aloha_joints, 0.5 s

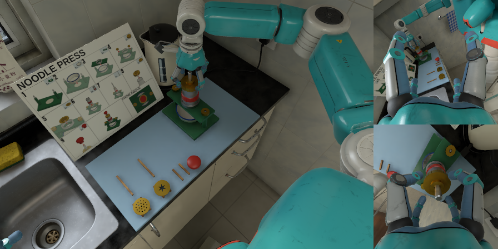R joints 71 69 -62 90 89 -90 141, 508 -372 210, 5 -2 -100, -26 -97 1, 66, tips 0 -40 123, 40 0 123, 0 39 123, -40 0 123. L joints 28 42 0 109 -51 85 -120, 365 188 341, -22 -97 -14, -93 16 34, 126, tips 0 73 123, 73 0 123, 0 -73 123, -73 0 123. Torso joints 492. Base. Camera 158 40 771, 37 -41 -83, -76 -65 -1
[0.492, 0.733, -0.001, 1.909, -0.894, 1.477, -2.087, 1.00, 0.000, 0.073, 0.123, 0.073, 0.000, 0.123, 0.000, -0.073, 0.123, -0.073, 0.000, 0.123, 1.234, 1.204, -1.080, 1.579, 1.557, -1.579, 2.462, 0.52, 0.000, -0.040, 0.123, 0.040, 0.000, 0.123, 0.000, 0.039, 0.123, -0.040, 0.000, 0.123, 0.492, 0.000, 0.000, 0.000]

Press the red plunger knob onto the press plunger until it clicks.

[0.492, 0.733, -0.001, 1.908, -0.894, 1.478, -2.088, 1.00, 0.000, 0.073, 0.123, 0.073, 0.000, 0.123, 0.000, -0.073, 0.123, -0.073, 0.000, 0.123, 1.124, 1.378, -1.058, 2.170, 1.203, -1.342, 2.505, 0.41, 0.000, -0.035, 0.123, 0.034, 0.000, 0.122, 0.000, 0.033, 0.122, -0.034, 0.000, 0.122, 0.492, 0.000, 0.000, 0.000]
